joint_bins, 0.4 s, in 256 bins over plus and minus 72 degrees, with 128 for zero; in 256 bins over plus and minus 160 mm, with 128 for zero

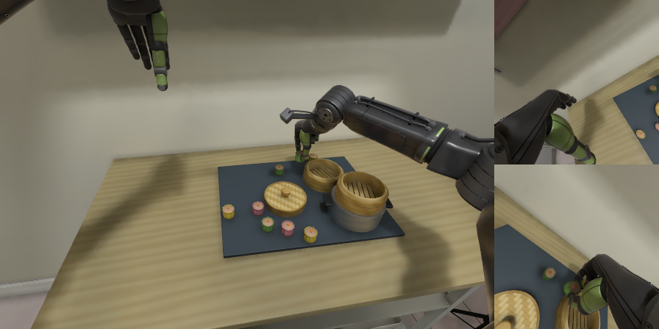R joints 89 51 -86 78 67 -63 38, 634 -336 108, 0 0 -100, 99 -11 0, 11, tips 15 28 124, 15 65 125, 7 43 69, -10 40 61, -21 40 55. L joints 119 7 -79 60 -102 95 -128, 566 5 388, 0 0 -100, -100 0 0, 96, tips 15 12 123, 21 -106 124, 4 -106 125, -13 -107 122, -28 -104 102. Torso joints 333. Base. Camera 107 -25 515, 77 -21 -61, -26 -96 0

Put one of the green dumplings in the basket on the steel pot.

136 143 130 155 119 101 161 0 128 128 128 128 128 128 128 128 124 128 129 125 127 129 126 128 128 128 128 128 128 128 255 128 128 128 128 128 128 128 128 128 128 128 128 128 128 128 128 128 128 128
